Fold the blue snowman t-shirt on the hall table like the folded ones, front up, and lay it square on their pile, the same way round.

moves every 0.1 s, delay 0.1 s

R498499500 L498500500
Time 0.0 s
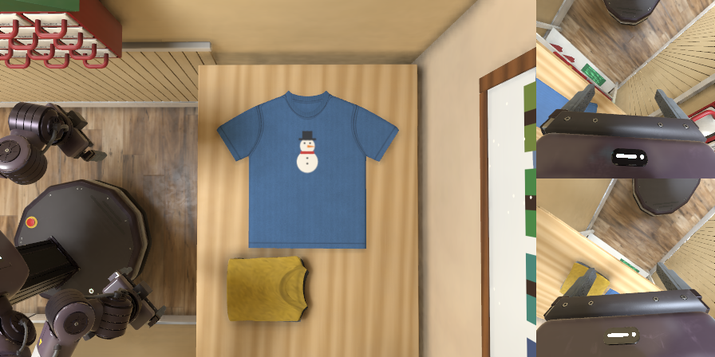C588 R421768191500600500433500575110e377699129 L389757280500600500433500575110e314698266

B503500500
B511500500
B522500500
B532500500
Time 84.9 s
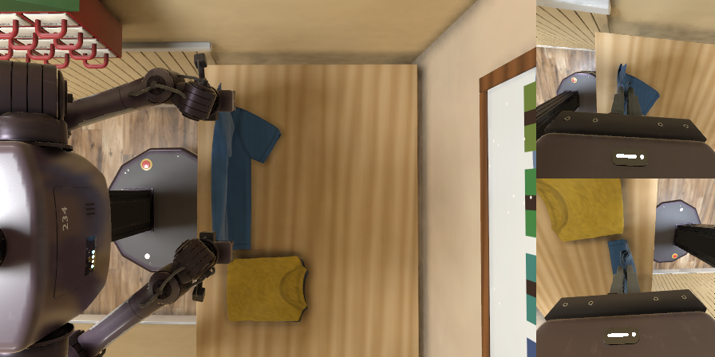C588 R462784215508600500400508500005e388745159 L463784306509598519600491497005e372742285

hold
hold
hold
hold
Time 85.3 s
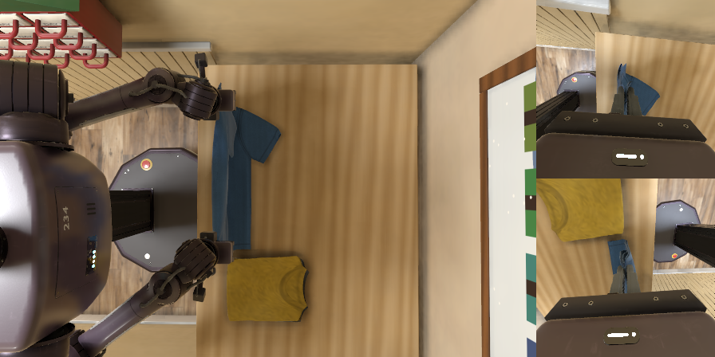C588 R462784215508600500400508501005e388745159 L463784306509598519600491497005e373743285

hold
hold
hold
hold
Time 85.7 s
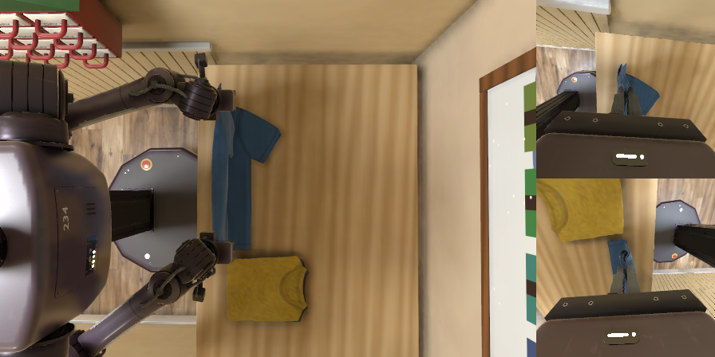C588 R462784215508600500400508501005e388745159 L463784306509598519600491497005e373743285

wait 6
Re495500507
Re492501512
Re493501513
Re495501513
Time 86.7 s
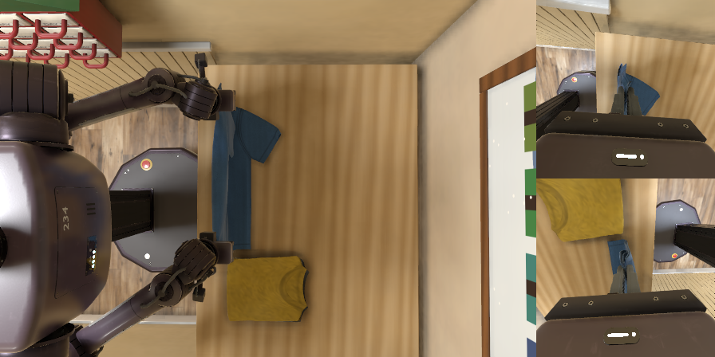C588 R462784214508600500400508501005e386745162 L463784306509598519600491497005e373742285

R502501500 L502500500
R505502500 L505501499
R507502499 L507503499499500501500
R507503499 L507503500
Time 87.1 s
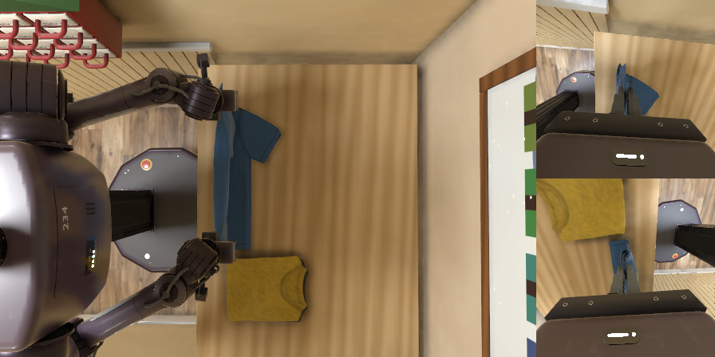C588 R463784215508600500400508501005e385746166 L465784306509598519600492497005e374743285

R508503500 L507503500499499501500
R508503500499500501500 L507503500
R507504500 L507505499499500500500
R507505499 L507506500499500500500
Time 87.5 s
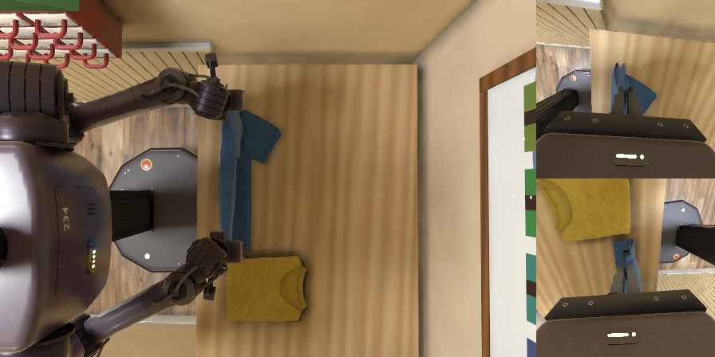C588 R467786215507600499400507500005e388747168 L468786306507598517600493498005e378745285

R508506499499501501500 L507507500499500501500
R507508499 L507508499499500501500
R507509500 L507509499499500501500
R507510499499500501500 L506509500499500501500
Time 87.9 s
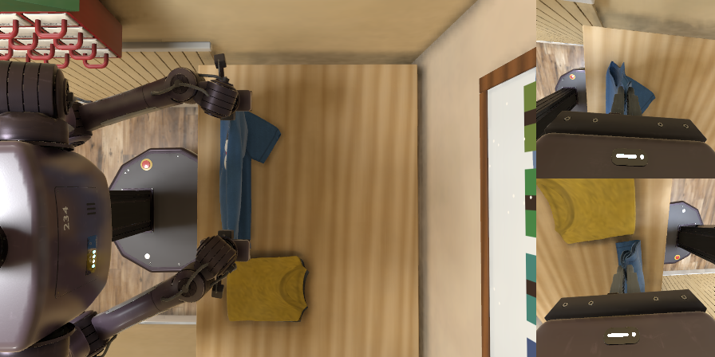C588 R471789215506600498400506501005e392748169 L472790306505599515600495498005e382746285

R507510499 L507509500499500501500
R508509500499500501500 L507509500498499501500
R508510500499500502500 L508509500498499501500
R508510499499500502500 L507510499499500502500
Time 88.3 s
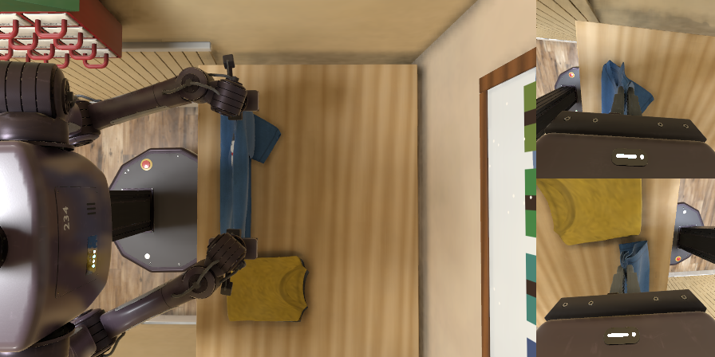C588 R475794215504600496400504501005e396748170 L475795306503599513600497499005e387747286

R507510499499500502500 L507510499499500503500
R507510500499500503500 L507510500498500503500
R507511500499500503500 L508510500498500503500
R508511499498500503500 L508510499498500503500
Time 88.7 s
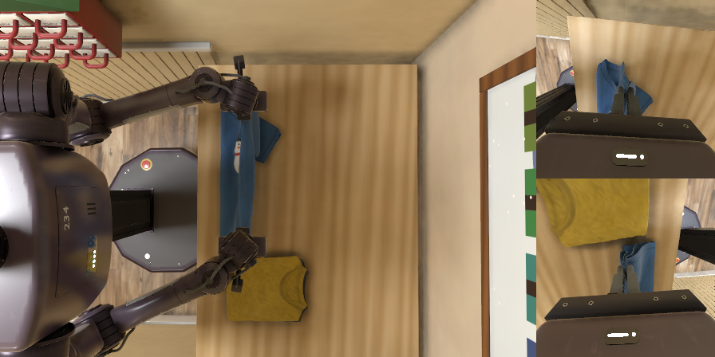C588 R478799215499600495400499501005e400749173 L479800306499599510600501499005e392748287

R508511499498500504500 L508510499499499503500
R508510499499500504500 L508510499499499504500
R508510499499501503500 L508510500498500505500
R508510500499501503500 L508509500498500505500
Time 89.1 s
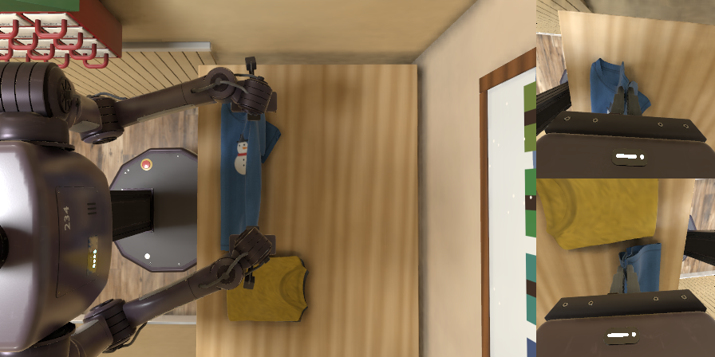C588 R482804214493599492400493501005e406749176 L483805306492599508600508500005e399749288

R508509500499500504500 L508509499498499506500
R508509499500500504500 L508509499498500507500
R508509499500500504500 L508509500498500506500
R508509499499500504500 L508508500499499506500
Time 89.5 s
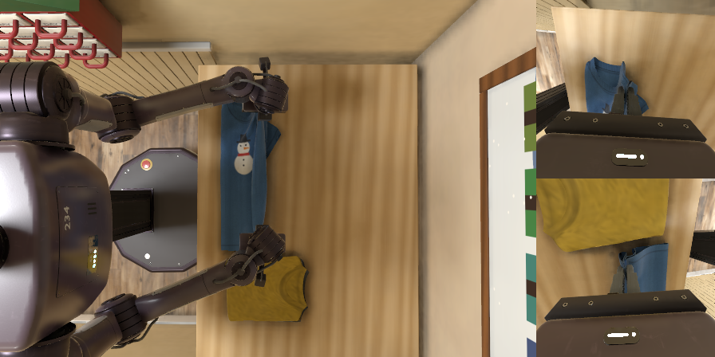C588 R487809215487599491401487502005e412748179 L487809306483598505598517500005e409748289

R508509499499501504500 L508508499499499506500
R508509500500501504500 L508508499499500506500
R508508500500500504500 L507508499499500506500
R508507499500500504500 L507507499499500506500
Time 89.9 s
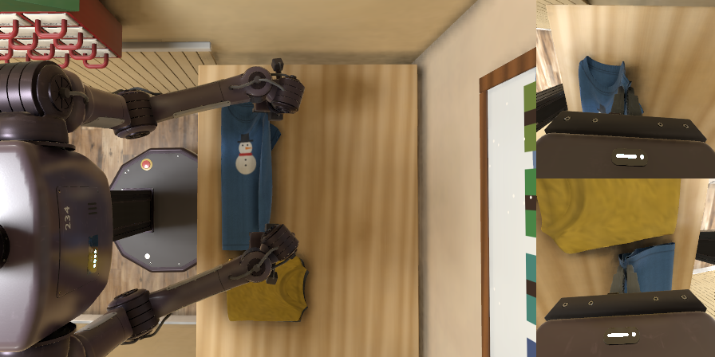C588 R491813215480598491402480503005e420746182 L491813306473596503596527500005e418747291

R508507499500501504500 L508506499499500506500
R507507499500501504500 L508506500499500505500
R507506499500500504500 L507506499499500505500
R506505499500500504500 L506505499500500505500
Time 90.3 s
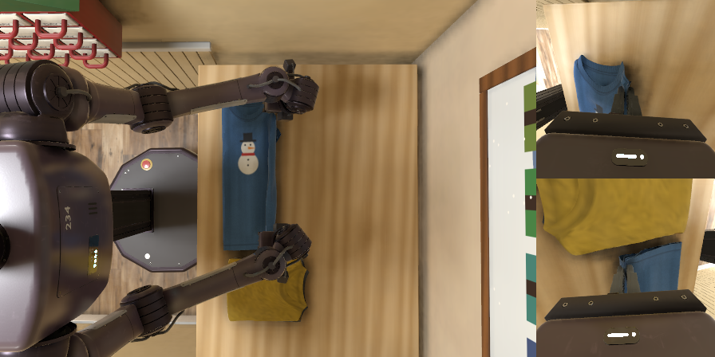C588 R494817214474596491404474504005e427744184 L495817306464593501593536500005e428744293

R506505500500500503500 L506504499500500504500
R506505499500501503500 L505504500499500504500
R505504499500501503500 L505504499499500504500
R504503499500500503500 L505503499500500504500
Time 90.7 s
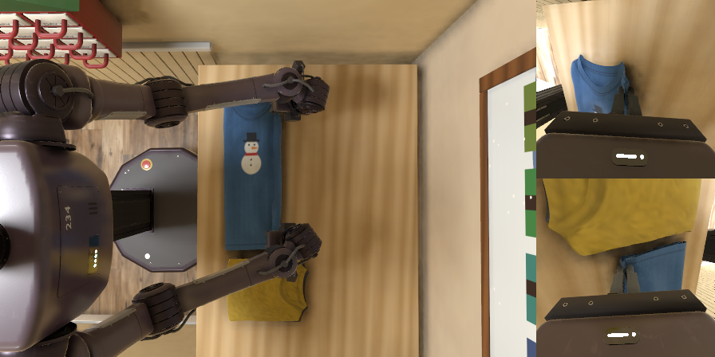C588 R498819214468594491405468505005e434741186 L498819306457591500591543499005e437739295

R502501499
hold
hold
R498499499
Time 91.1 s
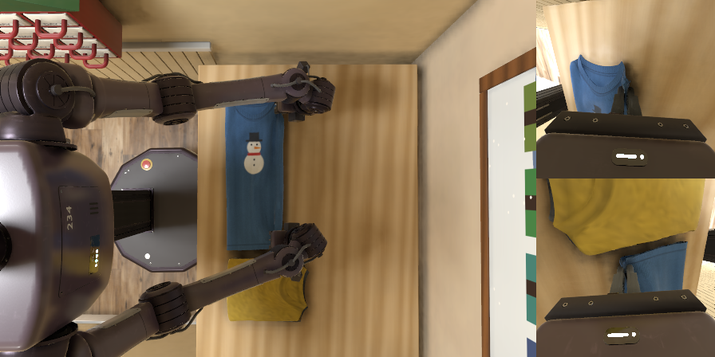C588 R499820215466594491406466504005e438739187 L499820306455589500589545500005e442736296

L499499499
hold
hold
hold
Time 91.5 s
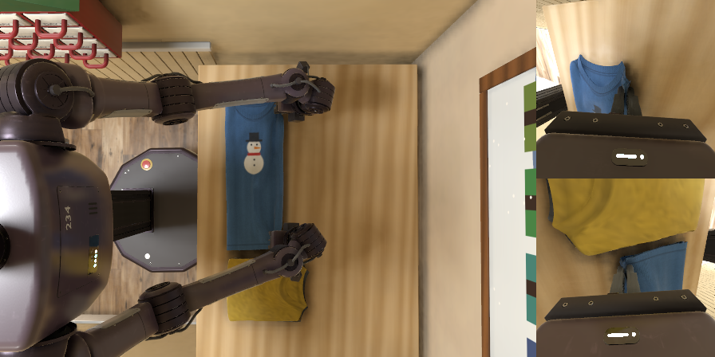C588 R499820214466594490406467504005e438739187 L499820306455589500589545499005e442736296

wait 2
R500499499 L499498499
R502499499 L501499499
R503499499 L502499499
R503499499 L502499499
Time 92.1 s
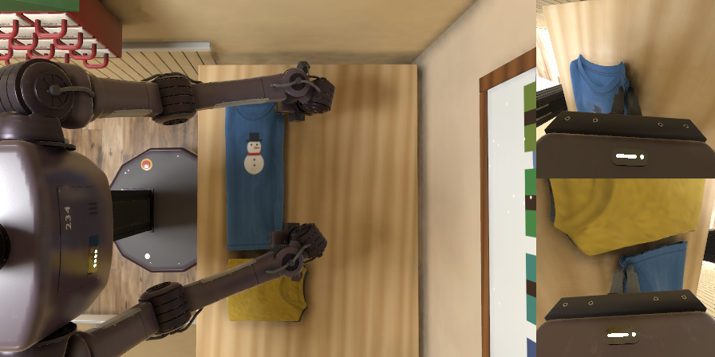C588 R499820214466594490406466504005e439738187 L500820306455589500589545499005e442736297

R502499500 L502498499
R501499500500500500518 L501498499500500500517
R501499499 L500498499
hold
